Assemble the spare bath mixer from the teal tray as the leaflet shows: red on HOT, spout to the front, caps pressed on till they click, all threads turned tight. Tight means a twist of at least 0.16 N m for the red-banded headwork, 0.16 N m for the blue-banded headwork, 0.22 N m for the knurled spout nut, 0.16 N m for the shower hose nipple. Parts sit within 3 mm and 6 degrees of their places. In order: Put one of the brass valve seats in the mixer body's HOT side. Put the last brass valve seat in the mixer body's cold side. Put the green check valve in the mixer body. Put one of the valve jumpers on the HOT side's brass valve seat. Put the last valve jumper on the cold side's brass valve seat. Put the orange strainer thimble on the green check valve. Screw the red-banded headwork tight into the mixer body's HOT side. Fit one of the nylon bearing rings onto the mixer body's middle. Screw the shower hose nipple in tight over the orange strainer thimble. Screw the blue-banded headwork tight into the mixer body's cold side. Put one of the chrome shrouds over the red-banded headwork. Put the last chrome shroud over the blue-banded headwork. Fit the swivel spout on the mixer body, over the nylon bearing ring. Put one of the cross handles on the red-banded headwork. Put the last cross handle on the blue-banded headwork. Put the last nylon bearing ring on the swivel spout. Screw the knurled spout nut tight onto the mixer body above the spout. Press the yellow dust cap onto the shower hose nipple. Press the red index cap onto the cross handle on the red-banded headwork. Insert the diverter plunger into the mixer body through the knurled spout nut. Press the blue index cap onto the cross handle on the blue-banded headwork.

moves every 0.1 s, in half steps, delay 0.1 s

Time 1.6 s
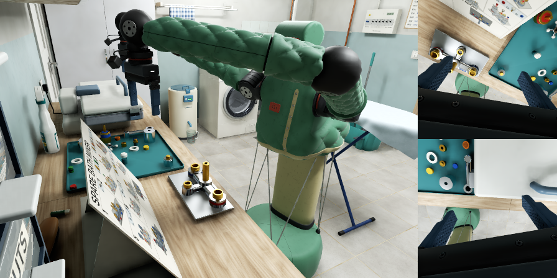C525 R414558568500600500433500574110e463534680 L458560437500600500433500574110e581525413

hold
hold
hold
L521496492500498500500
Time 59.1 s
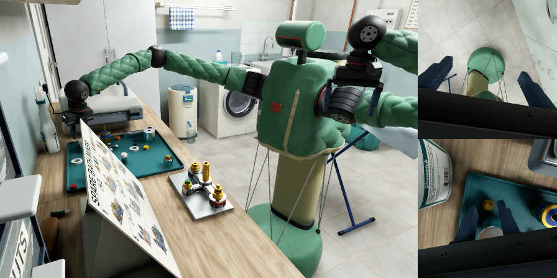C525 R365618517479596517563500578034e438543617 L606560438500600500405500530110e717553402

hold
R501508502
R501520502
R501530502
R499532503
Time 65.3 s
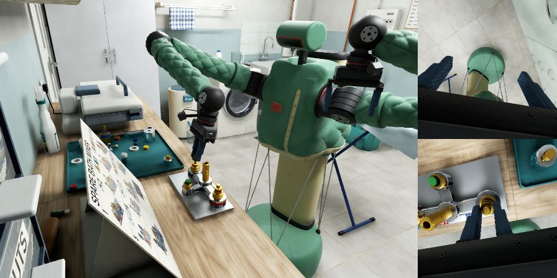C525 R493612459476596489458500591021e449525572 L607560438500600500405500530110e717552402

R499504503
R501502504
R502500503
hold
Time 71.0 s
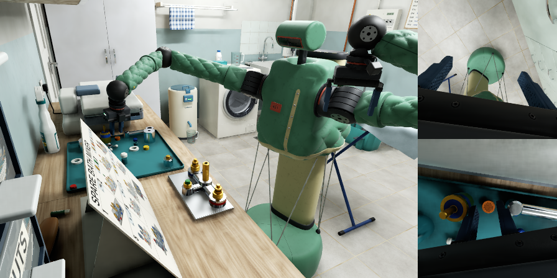C525 R398622538481596518569500572031e443548649 L606560438500600500405500530110e717552402

hold
R503498501
hold
R503496501
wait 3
R503506501
R503518501
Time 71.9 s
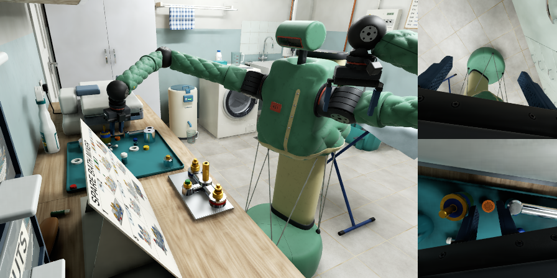C525 R399622538481596518569500572031e443548648 L606560438500600500405500530110e717552402

R501526502
R501528502
R501520502
R501512502
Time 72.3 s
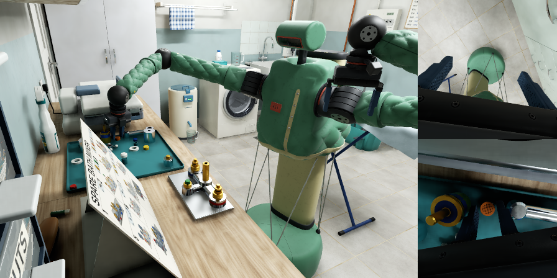C525 R399628538481596518569500572031e443550648 L606560438500600500405500530110e717552402

hold
hold
R503498501500500500469
hold
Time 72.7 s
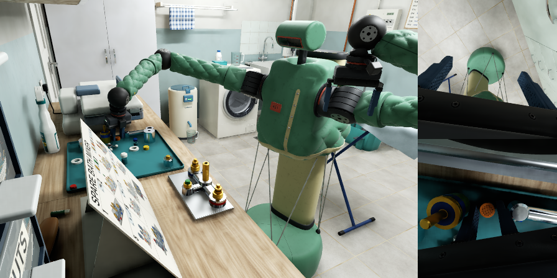C525 R399629538481596518569500572031e442550648 L606560438500600500405500530110e717552402

hold
hold
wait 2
R501484502
R503472498
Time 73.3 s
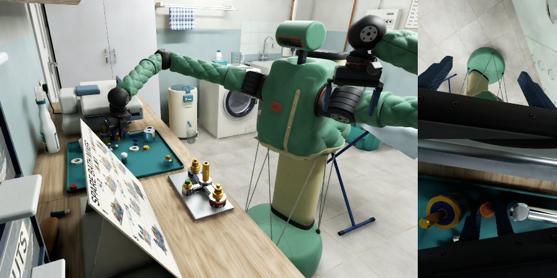C525 R399629538481596518569500572023e443550648 L606560438500600500405500530110e717552402

R513456486500496500500
R525444473500490500500e498474477
R541438454500484500500e497468463
R554440438500480500500e495466450
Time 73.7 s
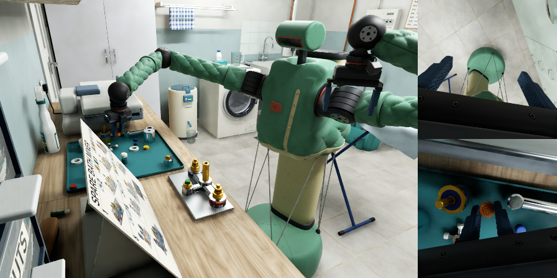C525 R402619534480596517565500576023e443545645 L606560438500600500405500530110e717552402

R561448426500476500500e492468440
R566454420500474500500e492470435
R571460419500474500500e493472430
R571466419500474500500e493474427
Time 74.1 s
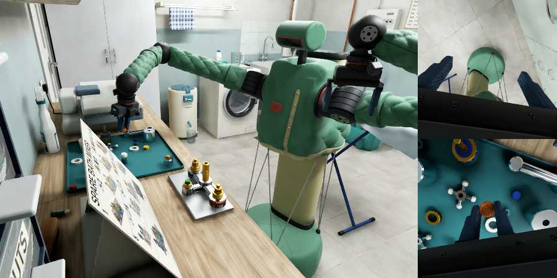C525 R416609517477596514550500586023e442538633 L606560438500600500405500530110e717553402

R569470418499472498500e495474423
R569472418499472498500e497476422
R569478420500474500500e499478421
R572478418498474501500e500482415
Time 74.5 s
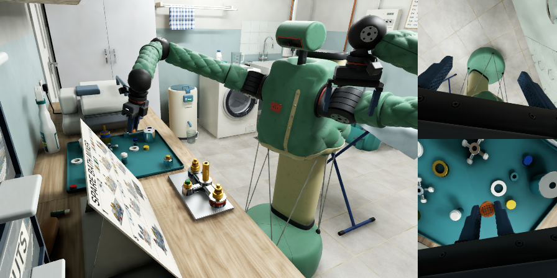C525 R431603499475596509532500595023e442532618 L606560438500600500405500530110e717553402

R571482417500472500500e501486414
R571486417499472498500e503488413
R571488417499472498500e506488413
R571490419498472501500e509492411
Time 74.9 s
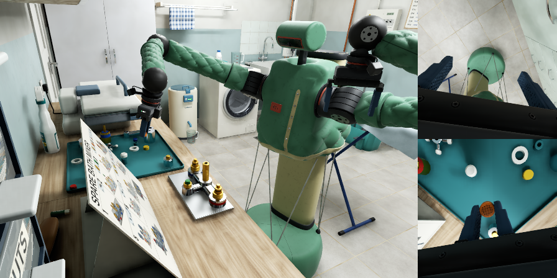C525 R447600480474596503511500599023e443528600 L607560437500600500405500530110e717552402

R571494419498472501500e511496410
R569496418499472498500e514496408
R571498417499472498500
R574504417500472500500
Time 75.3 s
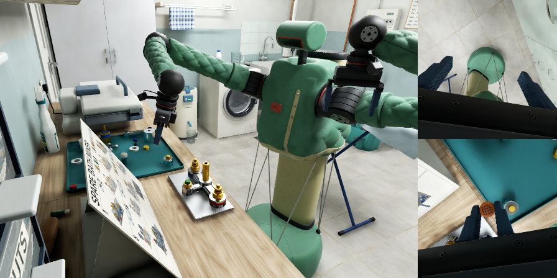C525 R462599462474596498490500600023e446526582 L607560438500600500405500530110e717552402

R572508418498472501500
R572514418497472499500e523512404
R567524422499474498500
R563532429500476500500
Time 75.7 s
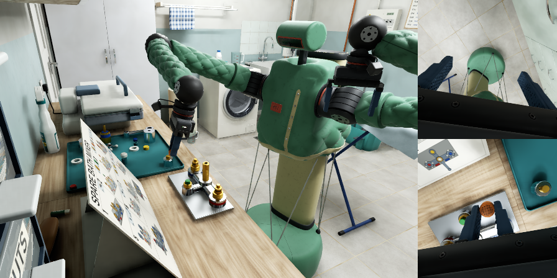C525 R478602443475596492470500595023e451528563 L607560437500600500405500530110e717552402

R548540447498482501500
R534542464497488499500
R517534483497494499500
R505522497
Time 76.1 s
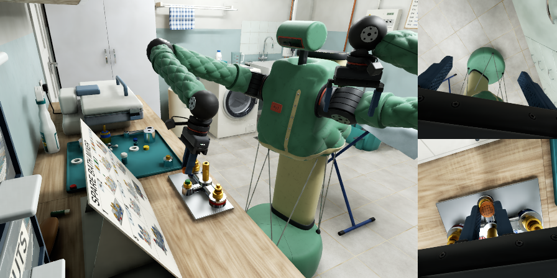C525 R488612432476596489458500591023e453533553 L607560437500600500405500530110e717552402

R501508502500498500500
hold
R501498502
hold
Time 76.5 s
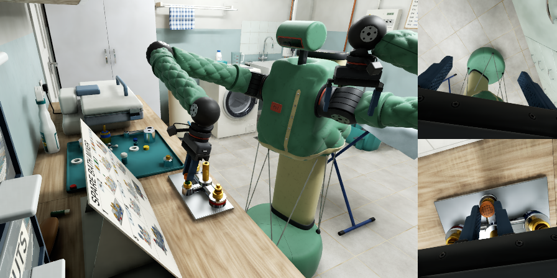C525 R488614432476596489457500590023e453534552 L607560438500600500405500530110e717552402

hold
hold
R499496506
R499496506
hold
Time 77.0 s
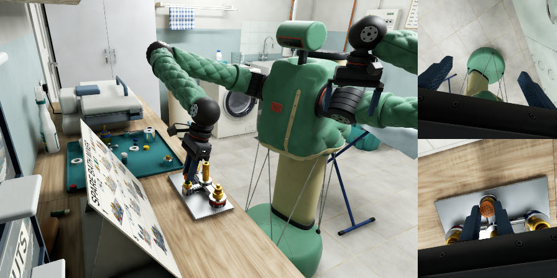C525 R488614432476596489457500590023e453534552 L607560438500600500405500530110e717552402

hold
R499502503
R499506503
R499508503
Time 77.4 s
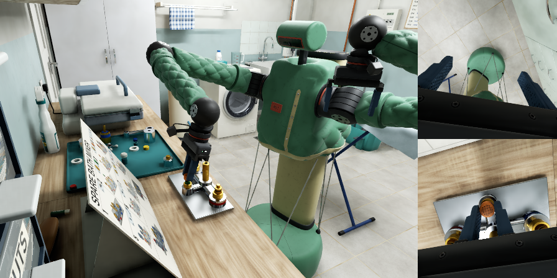C525 R488615432476596489457500590023e453534552 L607560438500600500405500530110e717552402

R501506502
R501504502
R499504503
hold
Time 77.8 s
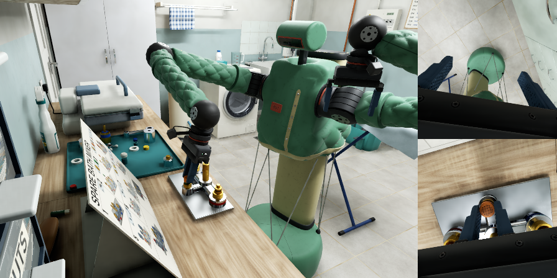C525 R488617432476596489457500590023e453535552 L607560438500600500405500530110e717552402

hold
hold
R501500504
R499504503
R501506502e504506488
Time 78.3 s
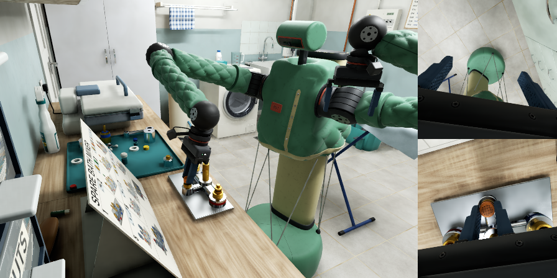C525 R488617432476596489457500590023e453536552 L607560438500600500405500530110e717552402

R501504502
hold
R501498504500500500510
hold
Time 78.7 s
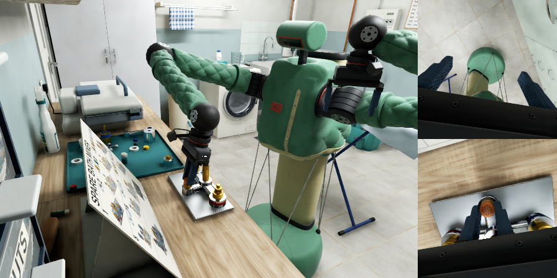C525 R488618432476596489457500590023e453535552 L607560438500600500405500530110e717552402

R499498503
hold
hold
hold
R499484503
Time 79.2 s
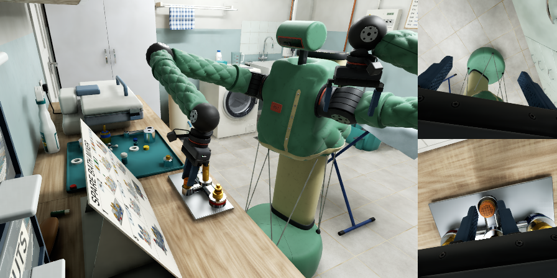C525 R488618432476596489457500590033e453535552 L607560438500600500405500530110e717552402

R498470504
R487448506
R474434511
R452424519499500498500
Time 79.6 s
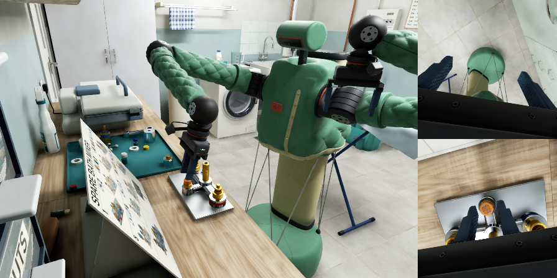C525 R485609433476596489457500590033e453531555 L607560437500600500405500530110e717552402

R436430527501500497521
R425442535502500496500e486492544
R416452541503500493500e485498545
R414464545504500492500e480512545
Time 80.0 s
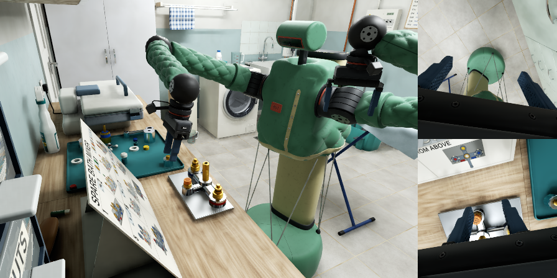C525 R471597438478597490457500590054e450529564 L606560438500600500405500530110e717552402

R413470546504500492500e480516545
R414476548503500491500e482516541
R411480550503500491500
R412484549506502491500
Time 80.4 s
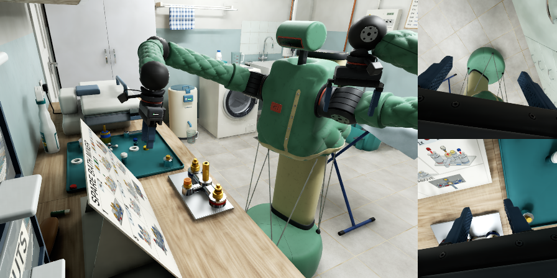C525 R450591449486599493457501590054e445531579 L606560438500600500405500530110e717552402

R412488549506502491500
R410492546505500489500
R409496541505500489500e491522511
R405502535505500489500e493520497
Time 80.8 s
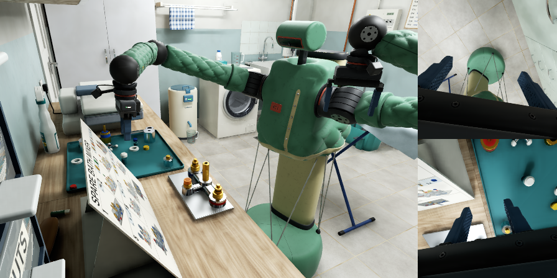C525 R430590458494600497458500591054e442535587 L606560438500600500405500530110e717552402

R408508525506500491500
R417516507503500493500
R430524487502500496500
R448538470
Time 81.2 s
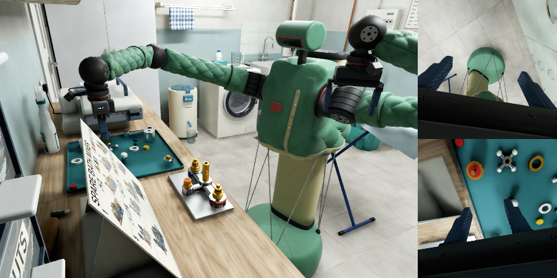C525 R411594459500600500458500591054e441540583 L606560438500600500405500530110e717552402

R464550459
R478552462
R490548475498500501500
R498536490e503522469
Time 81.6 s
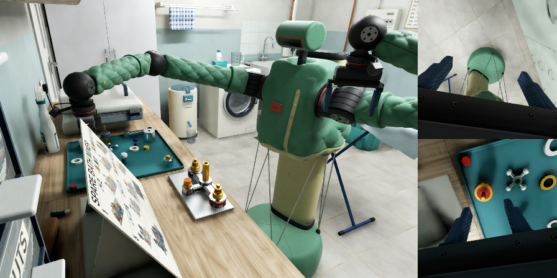C525 R406605451500600500458500591054e441547574 L606560437500600500405500530110e717552402

R501520497
R503506501
hold
R499498503
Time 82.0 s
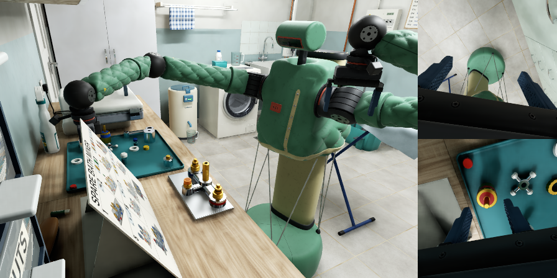C525 R406608451500600500458500591054e441547573 L607560438500600500405500530110e717552402

hold
R499500503
R501508502
R501520502
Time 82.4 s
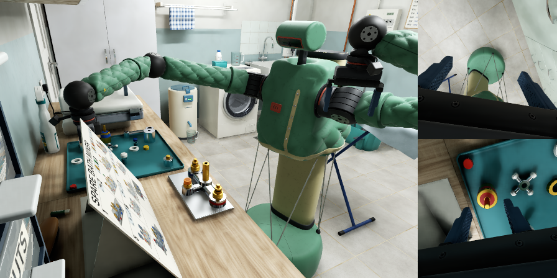C525 R406609450500600500458500591054e441548573 L607560438500600500405500530110e717552402

R501536502
R501548504
R501548504
R499536503
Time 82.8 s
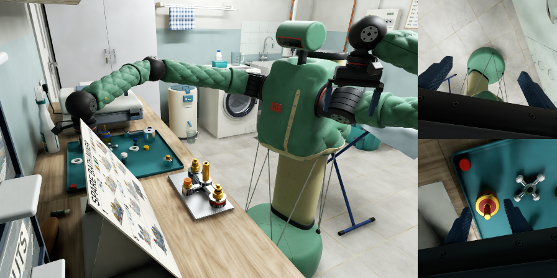C525 R406619451500600500458500591054e440553573 L606560437500600500405500530110e717552402

R501522502
R502514503
hold
R499498503
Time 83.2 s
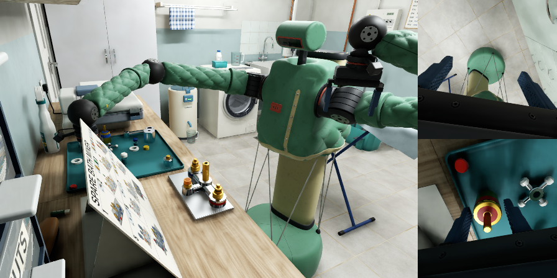C525 R406623451500600500458500591054e440555573 L607560438500600500405500530110e717552402

R499496503500500500460
R499498503500500500460
R499498503500500500460
R501496502500500500460
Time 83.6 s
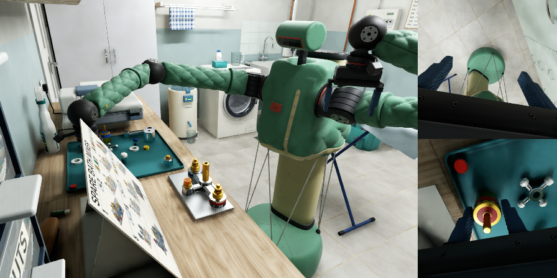C525 R406623451500600500458500591041e440555573 L607560438500600500405500530110e717552402

R501496502500500500490
R501496502500500500490
R501496504498500501490
hold
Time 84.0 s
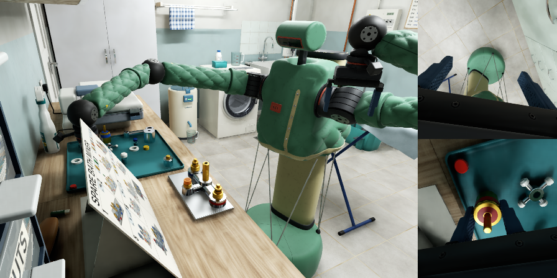C525 R406623450500600500458500591041e440554573 L606560437500600500405500530110e717552402

hold
hold
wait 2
R501484502
R499468503
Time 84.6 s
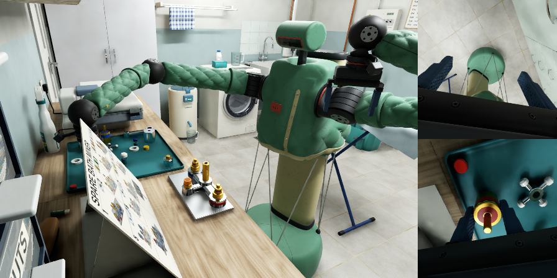C525 R406622451500600500458500591041e440554573 L606560438500600500405500530110e717552402

R502446506e507480485
R504430512
R506416520
R511410526
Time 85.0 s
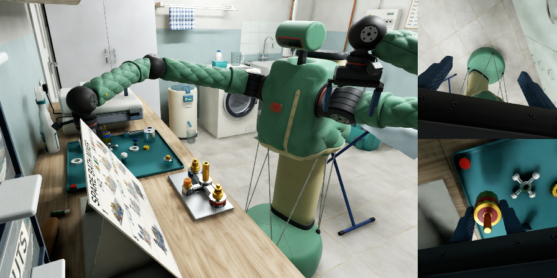C525 R406609452499600500458500591041e441547576 L607560438500600500405500530110e717552402

R521402534
R534406535e506460520
R554414528e507462517
R572428516e507470507
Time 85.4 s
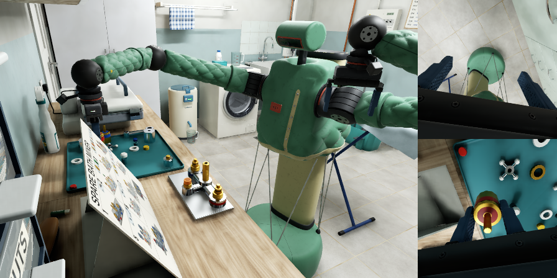C525 R414589459499600499458500591041e442538583 L607560438500600500405500530110e717552402

R588448497e510474490
R600462482e512478475
R602474471e513484462
R605480461501500497500e515486451
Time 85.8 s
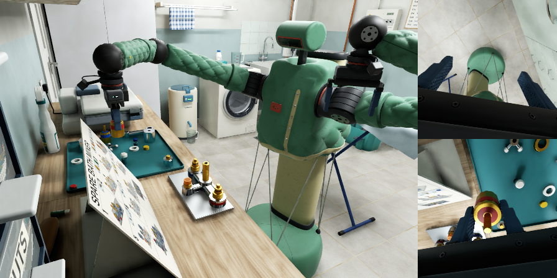C525 R434581455499600500458500591041e444531582 L607560437500600500405500530110e717552402

R601488459e516490445
R600494458e518492441
R598498456e520494437
R599500450e523496431
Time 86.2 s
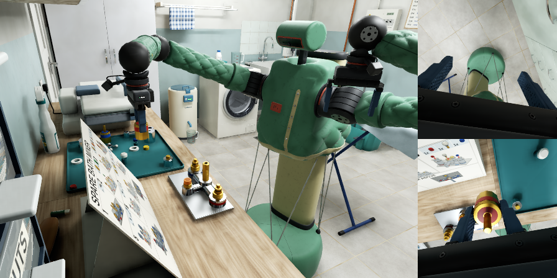C525 R456580445500600500458500591041e448528572 L606560438500600500405500530110e717552402

R595502451e524498430
R598506452e526500426
R595508454e527502427
R596512453e530504423
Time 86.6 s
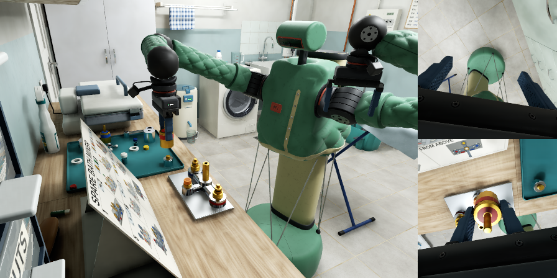C525 R478582434500600500458500591041e453526559 L607560437500600500405500530110e717552402

R593518455e531508425
R594524457e532510424
R595534458e534516423
R590542464e533518428
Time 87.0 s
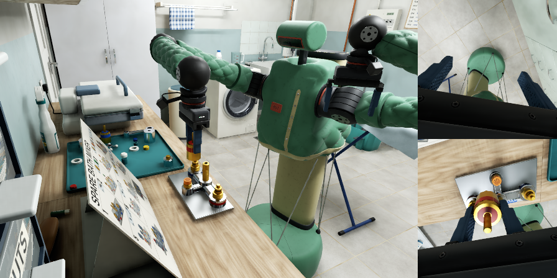C525 R498588424500600500458500591041e460526545 L607560438500600500405500530110e717552402

R575554475
R560562481
R533564492
R513560498
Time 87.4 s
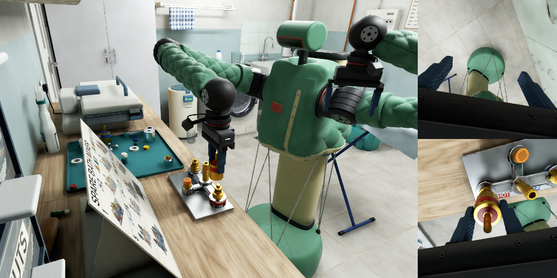C525 R511602419500600500458500591041e464531536 L607560437500600500405500530110e716552402

R502540503
R502526503
hold
hold
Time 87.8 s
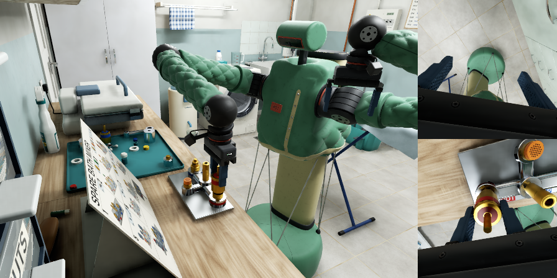C525 R512609419500600500458500591041e463535535 L606560438500600500405500530110e717552402

R499494503
hold
R499498503
R499502503
R499506503
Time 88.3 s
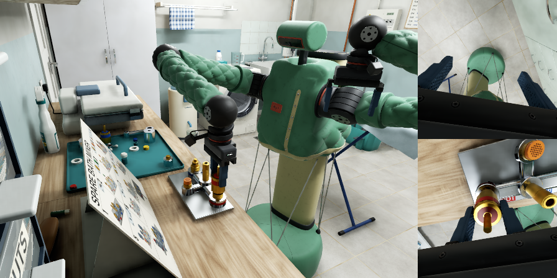C525 R512610419500600500458500591041e463535535 L607560438500600500405500530110e717552402

R499504503
R501504504
R501502504
R501504504
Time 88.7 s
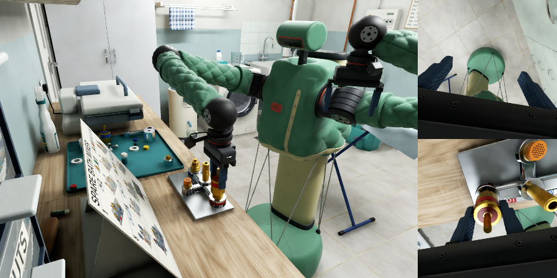C525 R512611419500600500458500591041e462536535 L607560438500600500405500530110e717552402

hold
hold
R501500502
R501498502
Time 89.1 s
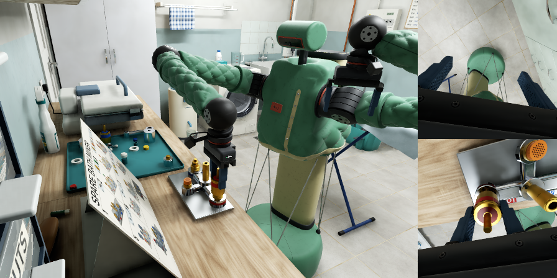C525 R512611419500600499458501591041e462536535 L607560438500600500405500530110e717552402

hold
hold
R502496503
hold
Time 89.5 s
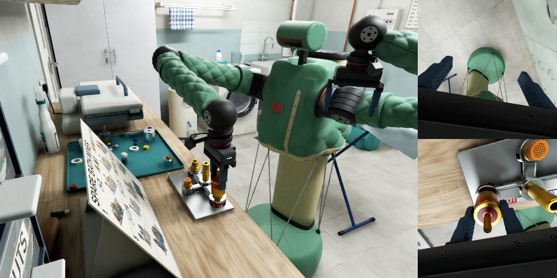C525 R512612419500600500458500591041e463537534 L606560437500600500405500530110e717552402

R502498503
R499500503
hold
hold
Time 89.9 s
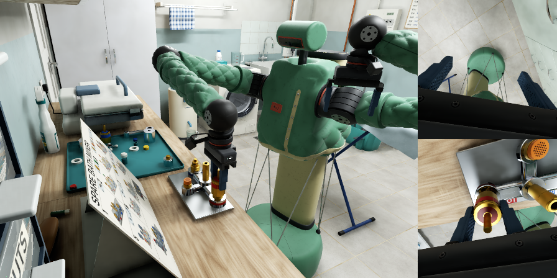C525 R512612419500600500458500591041e462537534 L607560438500600500405500530110e717552402

hold
R501500504
R501506504
R499508503e507508485
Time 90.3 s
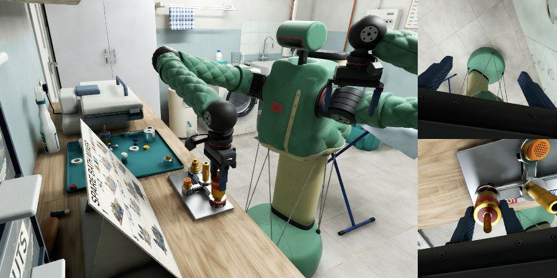C525 R512613419500600500458500591041e462537534 L607560438500600500405500530110e717552402

R501504502500504500500
R499500503498522501500
R499500503500544500500
R499500503500572500500
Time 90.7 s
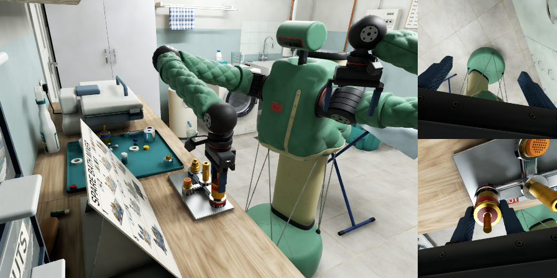C525 R512614419500600500473500596041e463536534 L607560438500600500405500530110e717552402

R501500504500594500500e516480489
R501500504500604500500
R501500504500606500500
R501500504501606502500e521474485
